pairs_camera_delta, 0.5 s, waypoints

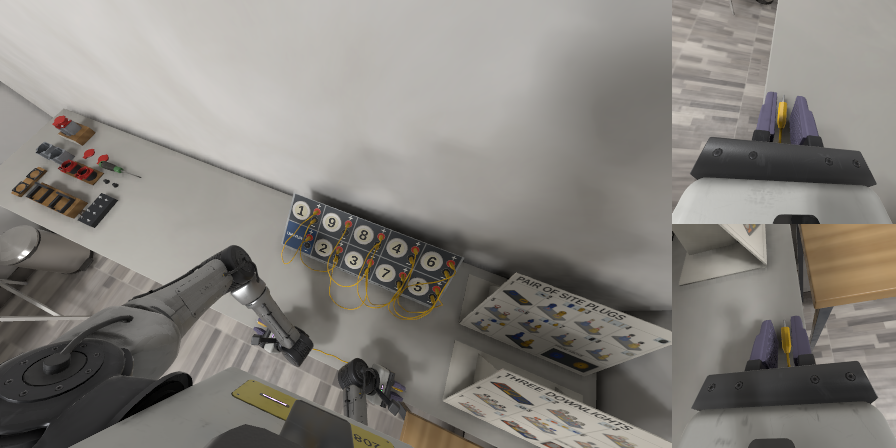R 194 526 733, 82 48 31, -38 86 -33, 20. L -256 351 802, -81 -15 56, 39 -86 33, 20. Base. Head 20 69. Camera 913, 0 -36 -93

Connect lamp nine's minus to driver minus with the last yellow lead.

R: position x=+1 y=+4 z=+18 rotation rx=+0.0 ry=-0.2 rz=-0.1 | L: position x=+0 y=+4 z=+17 rotation rx=-0.1 ry=+0.0 rz=+0.0 | base forward=+0 left=+0 turn_left=+0.0 | head pan=+0.2 tilt=+0.0
